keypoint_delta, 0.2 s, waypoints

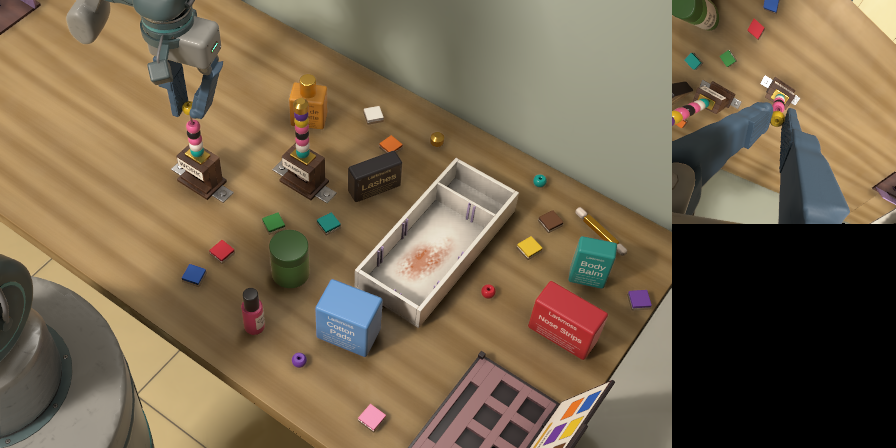R -207 1013 940, 0 100 0, -93 0 36, 16. Base. Camera 1176, 0 81 59, 100 0 0

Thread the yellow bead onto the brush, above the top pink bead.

R500514500496500502505500499 B500500500
